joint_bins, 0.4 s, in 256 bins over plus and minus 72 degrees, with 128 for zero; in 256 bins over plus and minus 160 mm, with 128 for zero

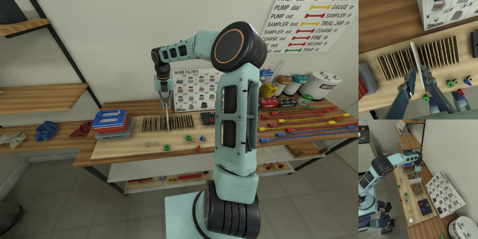R joints 16 38 45 84 -28 70 34, 560 125 171, 0 0 -100, -2 -100 0, 17. Torso joints 351. Base. Camera -1 124 638, 68 -9 -73, -14 -99 0

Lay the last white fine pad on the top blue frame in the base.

127 131 125 132 126 121 130 32 128 128 128 128
